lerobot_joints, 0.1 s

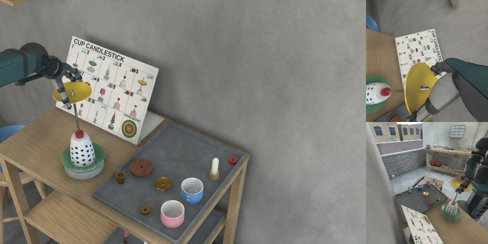R joints -43 4 99 36 -31, 457 367 317, 31 -13 -94, 39 92 0, 96, tips 16 -16 121, 21 111 121, 4 109 124. Torso joints 501. Base. Camera 332 -766 1121, 31 70 -64, 92 -38 3
{"j1.pos": -43.2, "j2.pos": 3.8, "j3.pos": 99.1, "j4.pos": 35.6, "j5.pos": -30.7, "grip.pos": 100, "thumb_x.pos": 16.4, "thumb_y.pos": -15.9, "thumb_z.pos": 120.6, "index_x.pos": 20.9, "index_y.pos": 111.3, "index_z.pos": 121.0, "middle_x.pos": 4.0, "middle_y.pos": 108.6, "middle_z.pos": 124.3, "t1.pos": 501.1, "forward.pos": 0.0, "left.pos": 0.0, "turn_left.pos": 0.0}

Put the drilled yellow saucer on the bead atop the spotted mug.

{"j1.pos": -43.2, "j2.pos": 4.0, "j3.pos": 100.8, "j4.pos": 33.7, "j5.pos": -30.7, "grip.pos": 100, "thumb_x.pos": 14.6, "thumb_y.pos": -5.7, "thumb_z.pos": 122.5, "index_x.pos": 20.1, "index_y.pos": 97.8, "index_z.pos": 124.7, "middle_x.pos": 5.2, "middle_y.pos": 97.9, "middle_z.pos": 125.6, "t1.pos": 501.2, "forward.pos": 0.1, "left.pos": 0.0, "turn_left.pos": 0.0}
